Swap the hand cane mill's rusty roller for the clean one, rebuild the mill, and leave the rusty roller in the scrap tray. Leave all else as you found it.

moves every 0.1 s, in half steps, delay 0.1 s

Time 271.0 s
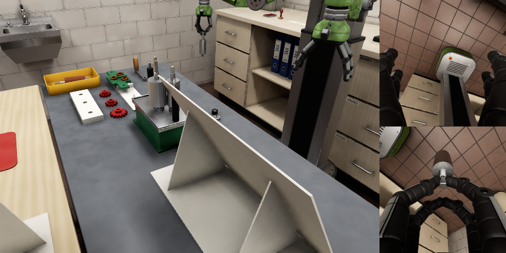C532 R518600670500600500402500518002t519492646i518510647m482504645r482495645e584552633 L601580458500600500421500561126t518574647i518426647m482426647r482574647e643543517

R504470499e500470500 L504474499e500474500
R502474499e500474500 L502480499e500478500
R502482499e500480500 L502486500e500484500
Re500488500 Le500492500
hold
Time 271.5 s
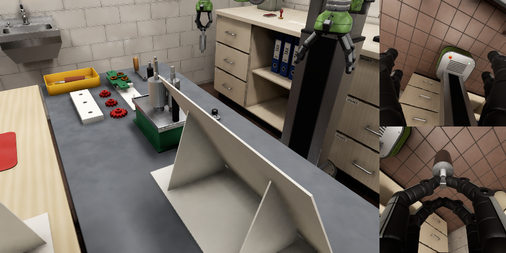C532 R518596670500600500402500518002t519492646i518510647m482504645r482495645e584547633 L601576458500600500421500561126t518574647i518426647m482426647r482574647e643539517

R502494500
hold
L504498499
hold
R495488486498498500500
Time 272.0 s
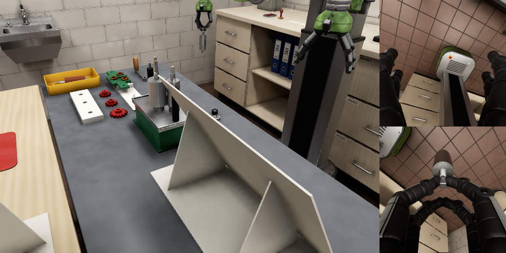C532 R518596670500600500402500518002t519492646i518510647m482504645r482495645e584546633 L601576458500600500421500561126t518574647i518426647m482426647r482574647e643539517

R483480467498496500500
R470468445500494502500
R460462428500492502500
R458458420500490500500
R457458415498490500500
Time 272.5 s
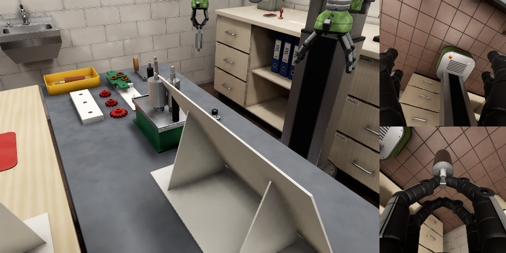C532 R510590658500600501401500513002t519492646i518510647m482504645r482495645e581545631 L601576458500600500421500561126t518574647i518426647m482426647r482574647e643539517

R461458414498490501500t499530481i501455464
R466458413498488501500i501455464
R473460411498488501500i501455464
R477460408498488501500i501455464
R482460405498488500500i501455464
